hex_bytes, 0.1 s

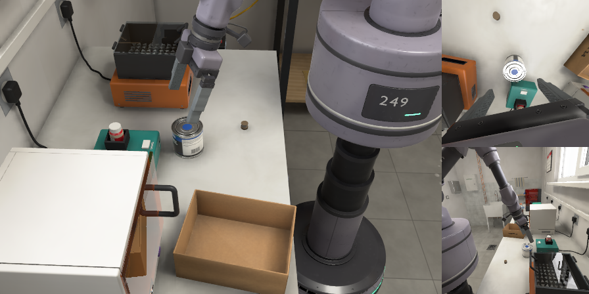R -82 578 754, -33 94 -8, 39 6 -92, 110. Camera 725, 0 69 72, 100 0 0

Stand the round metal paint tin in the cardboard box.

87C80985B8007E08B0000
